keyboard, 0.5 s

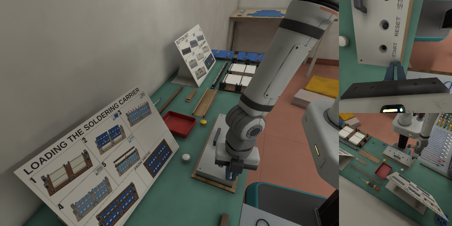R 160 517 334, 0 100 0, 97 1 -23, 8. Base. Camera 1370, -4 61 79, 100 6 0

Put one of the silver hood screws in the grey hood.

> f3 e42 z15
